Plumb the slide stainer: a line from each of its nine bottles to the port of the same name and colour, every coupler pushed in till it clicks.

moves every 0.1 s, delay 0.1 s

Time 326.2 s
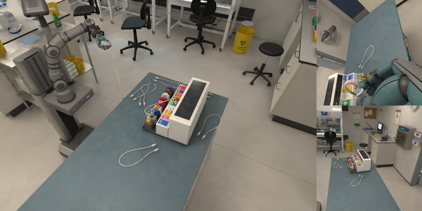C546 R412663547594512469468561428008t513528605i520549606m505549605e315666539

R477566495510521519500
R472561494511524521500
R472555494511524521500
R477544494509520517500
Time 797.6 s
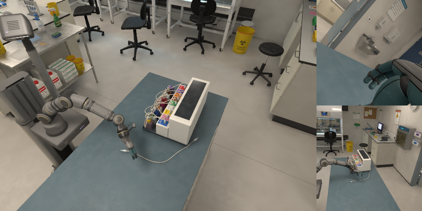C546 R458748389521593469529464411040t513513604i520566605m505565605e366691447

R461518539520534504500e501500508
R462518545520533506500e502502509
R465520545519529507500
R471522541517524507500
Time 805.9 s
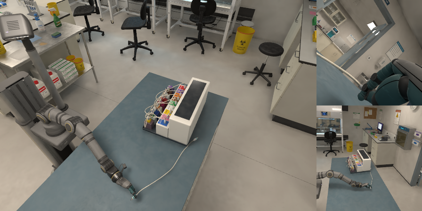C546 R462768340551570451550429451000t510541601i517531600m507557611e371721423

R496499493
R496499493
R496499493
R495499493
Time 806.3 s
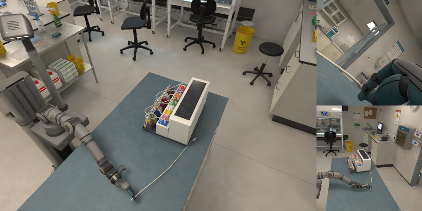C546 R460769338551570451550429451000t510541601i517531600m507557611e370722422

R496499493
R496499493
R496499493
R495499493
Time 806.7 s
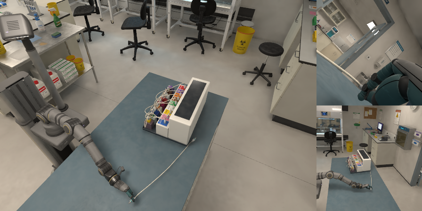C546 R459768336551570451550429451000t510541601i517531600m507557611e370722420

R495499493
R496499493
R496499493
R496499493
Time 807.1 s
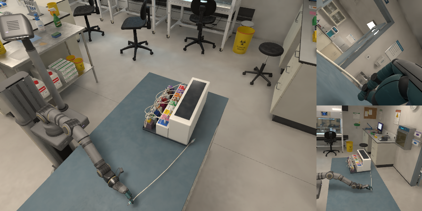C546 R458768334551570451550429451000t510541601i517531600m507557611e369722419

R495500493
R495500493
R496500493
R496499493
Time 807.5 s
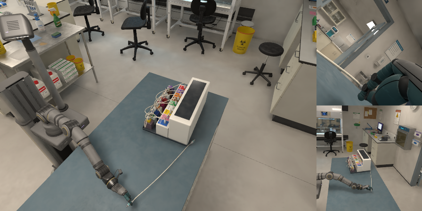C546 R457768332551570451550429451000t510541601i517531600m507557611e368723418

R496499493
R495499493
R495500493
R496500493
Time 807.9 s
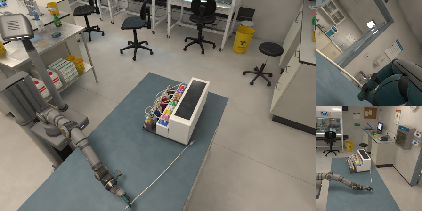C546 R455768329551570451550429451000t510541601i517531600m507557611e367723416

R496499493
R496499493
R496499493
R496499493
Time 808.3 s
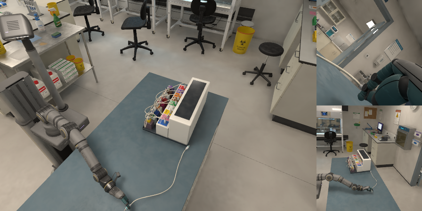C546 R454768327551571451550429451000t510541601i517531600m507557611e366724415

R496499493
R495499493
R495500494
R497500496
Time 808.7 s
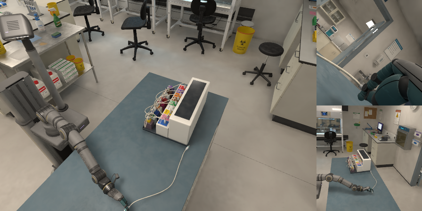C546 R453768325551570451550429451000t510541601i517531600m507557611e365725413

hold
hold
hold
R495499497500501501500
R490499494501502502500
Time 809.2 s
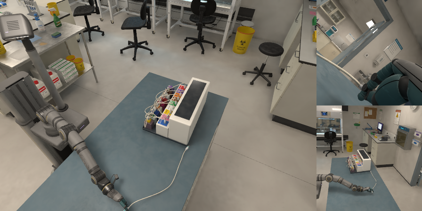C546 R452768324551570451550429451000t510541601i517531600m507557611e365726413

R480498489502504505500
R472498485503506507500
R466498484505508509500
R462498488507509510500
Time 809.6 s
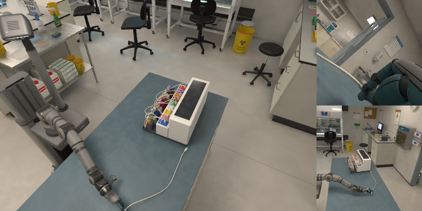C546 R447768321546573450552432448000t510541601i517531600m507558611e364722412

R460499498510510511500
R458499511514511511500
R456500523518512512500
R455501532521512512500
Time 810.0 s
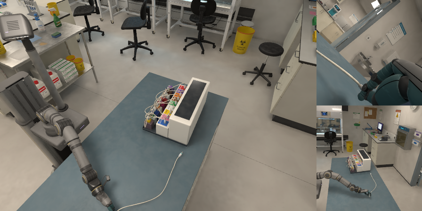C546 R435768319533582453553443437000t510541601i517531600m507558611e362711414

R454501536522512513500
R454501538523512513500
R454502538523513513500
R455503538523513513500
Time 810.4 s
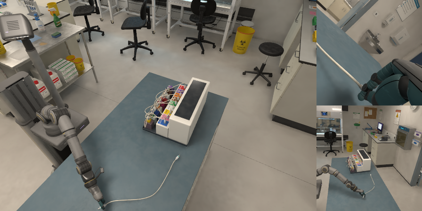C546 R420769330516594470549466420000t510541601i517531600m507558611e360696422

R459504534521512512500
R465506528518510510500
R476509520513507507500
R486512512
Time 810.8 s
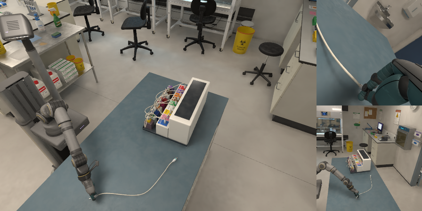C546 R406771342501600492540492409000t510541601i517531600m507558611e356688427

R494511505
R497510502502500502500
R499506500501500501500
hold
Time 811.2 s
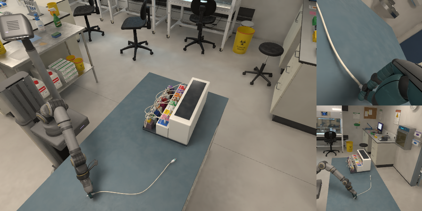C546 R402774345497600498537500407000t510541601i517531600m507558611e356688428

hold
hold
Rt506522487i499496497m497473487
Rt502508497i500499499m499490497
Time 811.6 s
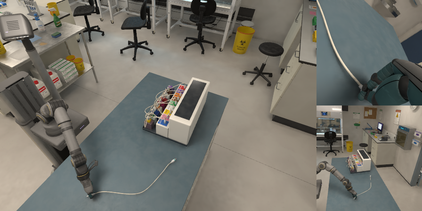C546 R402775345497600499537500407000t510541601i517531600m507558611e356688427

Rt500499500i500501500m500501500
Rt501499500
Rt502498500i501501500m500500499
Rt502498500i501502500m499501499
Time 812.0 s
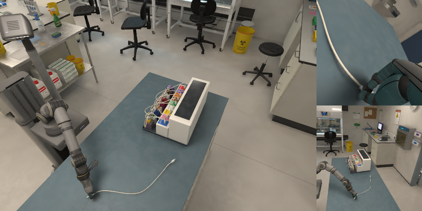C546 R402775345497600499537500407000t508539601i517533600m507561611e356688427

Rt502494501i502509502m499503498
Rt503485503i504517504m499503496
Rt504478503i504523505m499505495
Ri502520504m499503497
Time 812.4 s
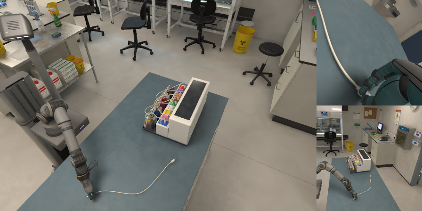C546 R402775345497600499537500407005t509534602i519540602m506563609e356688427

Rt502489501i501520502m500500499
Ri499518501
Ri499517500m500496499
Ri499515501m500494498
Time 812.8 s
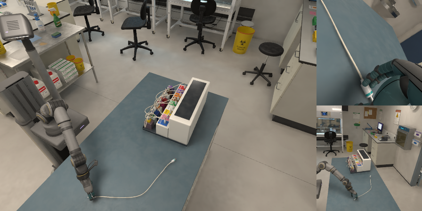C546 R402774345497600499537500407035t512516604i520558604m505569606e356688427

Ri499514501m500492498
Ri500512501m500491498
R500502500i501501500
R500498500i501492500m500499500
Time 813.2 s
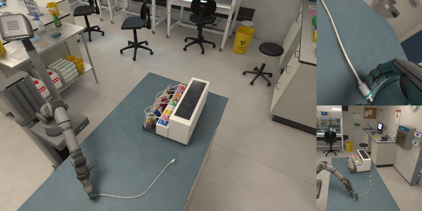C546 R402775345497600499537500407040t512515604i519574605m505561604e356688427

R500493500i501491500m500502501
R500483500m500503501
R500472500i500497500
R500460500
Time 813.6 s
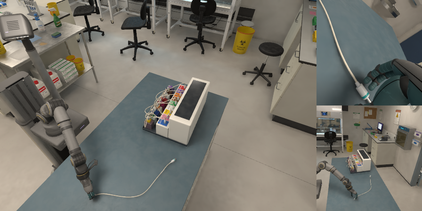C546 R402772345497600499537500407036t512515605i520565605m505563605e356688428

R500453500
R500457499
R500466500
R500480500
